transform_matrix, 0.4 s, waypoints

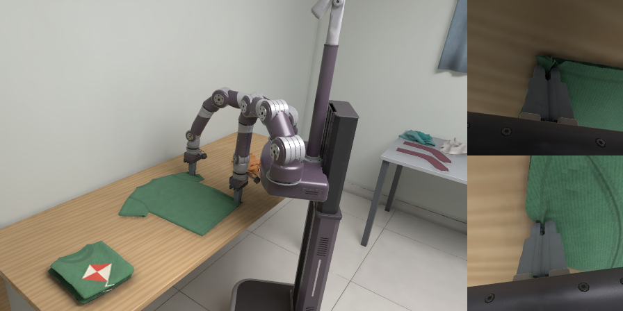R 510 -331 15, 0 0 -100, 44 90 0, 3. L 240 -107 14, 0 -1 -100, 44 90 0, 4. Base. Camera 163 1402 920, 7 -91 -41, -99 -11 7
right matrix: -0.898 0.439 0.000 0.510 0.439 0.898 -0.005 -0.331 -0.002 -0.004 -1.000 0.015; gripper: 0.003
left matrix: -0.899 0.439 0.004 0.240 0.439 0.899 -0.005 -0.107 -0.006 -0.003 -1.000 0.014; gripper: 0.004
base: 0.000 0.000 0.000

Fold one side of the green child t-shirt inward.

right matrix: -0.898 0.439 0.008 0.510 0.439 0.898 -0.018 -0.331 -0.015 -0.013 -1.000 0.022; gripper: 0.000
left matrix: -0.898 0.439 -0.012 0.240 0.439 0.898 -0.012 -0.106 0.006 -0.017 -1.000 0.014; gripper: 0.002
